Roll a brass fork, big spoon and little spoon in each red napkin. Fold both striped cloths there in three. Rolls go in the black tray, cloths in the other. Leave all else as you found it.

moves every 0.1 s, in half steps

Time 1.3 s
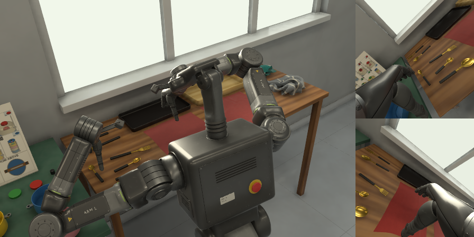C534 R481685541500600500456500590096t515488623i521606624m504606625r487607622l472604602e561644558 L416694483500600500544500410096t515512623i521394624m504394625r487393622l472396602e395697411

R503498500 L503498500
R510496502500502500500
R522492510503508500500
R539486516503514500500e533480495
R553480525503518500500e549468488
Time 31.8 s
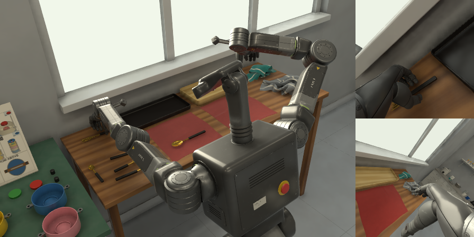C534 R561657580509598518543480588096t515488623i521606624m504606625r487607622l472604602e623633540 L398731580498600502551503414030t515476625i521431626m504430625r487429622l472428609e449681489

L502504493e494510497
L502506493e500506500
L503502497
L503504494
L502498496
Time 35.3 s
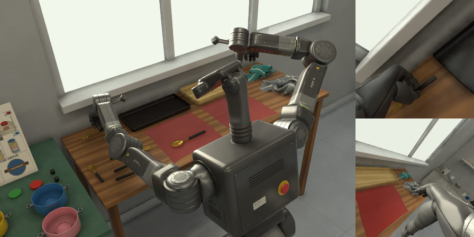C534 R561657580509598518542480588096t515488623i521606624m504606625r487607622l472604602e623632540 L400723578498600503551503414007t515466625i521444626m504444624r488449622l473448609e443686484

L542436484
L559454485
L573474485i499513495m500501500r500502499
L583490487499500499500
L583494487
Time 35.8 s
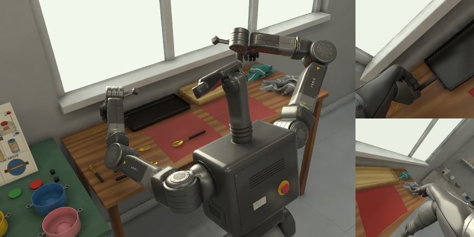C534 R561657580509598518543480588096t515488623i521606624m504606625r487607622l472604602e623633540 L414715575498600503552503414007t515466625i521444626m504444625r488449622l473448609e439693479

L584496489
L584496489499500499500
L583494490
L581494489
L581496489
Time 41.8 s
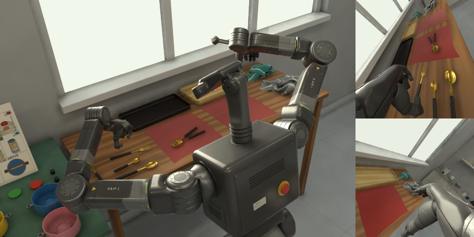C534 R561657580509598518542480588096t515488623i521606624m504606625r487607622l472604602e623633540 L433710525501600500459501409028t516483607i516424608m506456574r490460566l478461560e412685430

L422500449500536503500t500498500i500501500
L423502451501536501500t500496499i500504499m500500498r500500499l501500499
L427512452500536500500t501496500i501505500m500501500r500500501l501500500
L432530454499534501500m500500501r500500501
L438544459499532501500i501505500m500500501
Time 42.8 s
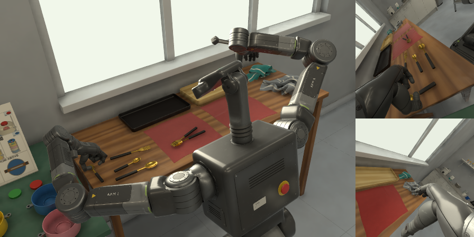C534 R561657580509598518542480588096t515488623i521606624m504606625r487607622l472604602e623632540 L403725506501600501419501441013t517474606i517434608m506457574r490460566l479461560e412689426

Lt500499500i500501500m500499500l499500500
L501496499499500501500i500502499m500500499l500500499
Li500499500m500500501l500500501
hold
L501502499i500499501
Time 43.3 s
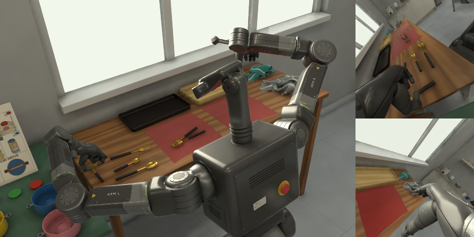C534 R561657580509598518542480588096t515488623i521606624m504606625r487607622l472604602e623632540 L403725506500600500419500441012t517473606i518434607m506457574r490460566l479461560e413689426

L500506500
L501510501
L501514501
L501518501
L500522503e500502503
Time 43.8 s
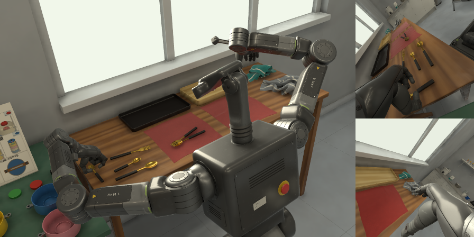C534 R561657580509598518542480588096t515488623i521606624m504606625r487607622l472604602e623632540 L403729506500600500419500441012t517473606i518434608m506457574r490460566l478461560e413691426

L500522503
L499520501500498500500
L501516501
L501512501
L500506500
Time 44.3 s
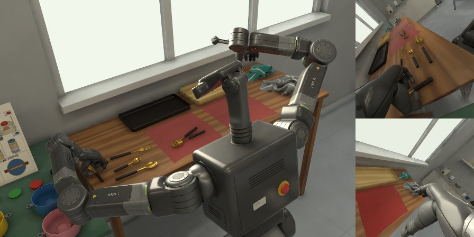C534 R561657580509598518542480588096t515488623i521606624m504606625r487607622l472604602e623632540 L403734507500600500419500441012t517473606i518434608m506457574r490460566l478461560e413692426

L500502500
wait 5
L501496499
hold
hold
hold
hold
L501500499
L501502499
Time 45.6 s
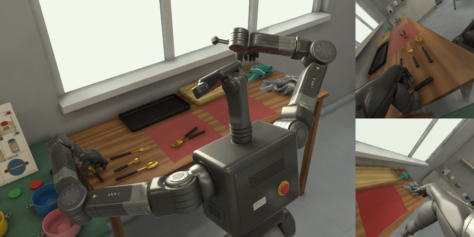C534 R561657580509598518542480588096t515488623i521606624m504606625r487607622l472604602e623632540 L402734507500600500419500441012t517473606i518434608m506457574r490460566l478461560e413692426

L501504499
L501504499
L503504500
L503504500
L501504499
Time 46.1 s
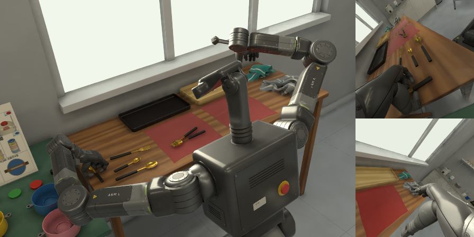C534 R561657580509598518542480588096t515488623i521606624m504606625r487607622l472604602e623632540 L403736507500600500419500441012t517473606i518434608m506457574r490460566l478461560e413693426

L501504499
L501504499
L501504499
L501504499
L501498499
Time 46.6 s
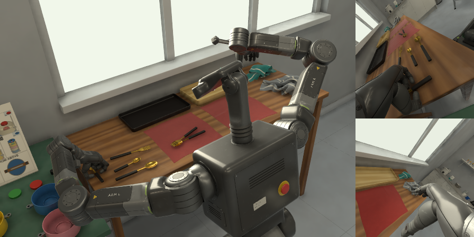C534 R561657580509598518543480588096t515488623i521606624m504606625r487607622l472604602e623632540 L403737507500600500419500441012t517473606i518435607m506457574r490460566l478461560e413693426

hold
hold
Li499499500
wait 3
Lt501495500i501504500
hold
Li500505500
Lt500498500i500505500
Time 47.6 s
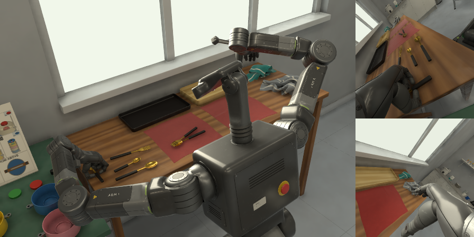C534 R561657580509598518542480588096t515488623i521606624m504606625r487607622l472604602e623632540 L403737507500600500419500441007t518469606i518437607m506457574r490460566l478461560e413693426

hold
L500498497t500498500i501505500
Lt500498500i501505500
Lt500497500i500502500
Lt500500499i500501499m500500499l500500499
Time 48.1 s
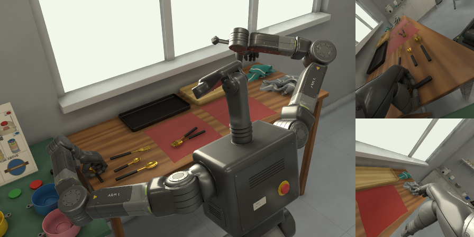C534 R561657580509598518542480588096t515488623i521606624m504606625r487607622l472604602e623632540 L403737507500600500419500441002t517466607i519442608m506457574r490460566l478461560e413693426

Lt500497498i500503498m500500497r500500498l501500497
L501500499r500500497
Lt501495498i501505498m500500497r500500497l501499497
L501500499m500500497r500500497l501500497
Lm500500497r500500497l501500498
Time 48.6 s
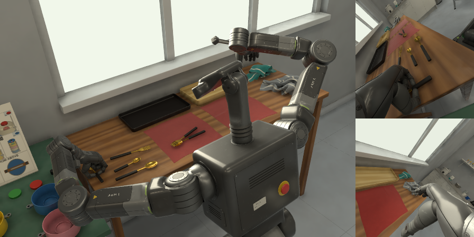C534 R561657580509598518543480588096t515488623i521606624m504606625r487607622l472604602e623632540 L403737507500600500419500441001t518466606i519443607m506456570r490460562l479461556e413693426

Lm500500497r500500497l500500498
Lm500500497r500500497l500500498
hold
Lm500500497r500499498l500499498
hold
Lm500500497r499499498
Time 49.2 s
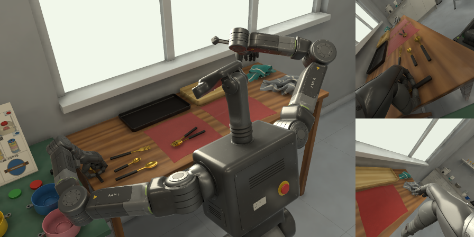C534 R561657580509598518542480588096t515488623i521606624m504606625r487607622l472604602e623632540 L403737507500600500419500441001t518466606i519443607m506456564r490459558l479460552e413693426

hold
Lm500499498r499499499l500499499
hold
L501496499
L501492499r500498499
L501484499
L500478500
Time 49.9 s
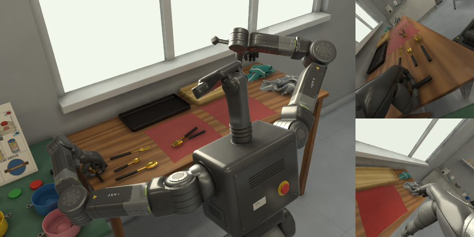C534 R561657580509598518542480588096t515488623i521606624m504606625r487607622l472604602e623632540 L403736507500600500419500441002t518466606i519443608m506455563r490457556l478459551e413693426

L501476499
L501478499
L503478500
L511478503500498500500
L519476507500496500500
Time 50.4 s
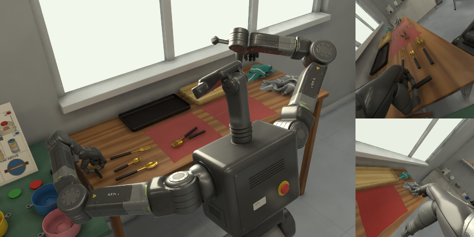C534 R561657580509598518542480588096t515488623i521606624m504606625r487607622l472604602e623632540 L403731507500600500420500440002t518466606i519443608m506455563r490457556l478459551e413691427

L531470510500492500500
L540464515500488500500
L553466520500484500500
L561472526500478500500
L565482530500472500500
